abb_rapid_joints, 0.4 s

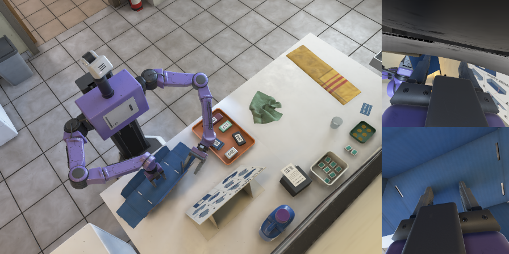R joints 96 29 72 107 -80 -84 106, 492 -57 18, 25 0 -97, -1 -100 0, 60. L joints 77 56 77 91 5 -40 85, 560 119 41, 26 -92 -30, 96 28 -1, 66. Torso joints 736. Base. Camera 1125 -175 1637, -42 26 -87, 63 77 -8
T_ROB_R: MoveAbsJ [96.4,29.0,71.7,106.8,-79.7,-84.5,106.4], vmax, fine, tool0;
T_ROB_R: g_MoveTo 59.9;
T_ROB_L: MoveAbsJ [76.8,56.5,76.9,91.5,4.8,-40.2,84.7], vmax, fine, tool0;
T_ROB_L: g_MoveTo 65.9;
Set_torso [736.0];
Set_base [0.0,0.0,0.0];

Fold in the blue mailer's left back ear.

T_ROB_R: MoveAbsJ [95.5,28.6,71.2,105.8,-80.9,-83.4,105.9], vmax, fine, tool0;
T_ROB_L: MoveAbsJ [84.7,59.8,69.2,100.6,-4.2,-21.4,88.7], vmax, fine, tool0;
T_ROB_L: g_MoveTo 90.0;
Set_base [-0.1,0.0,0.0];
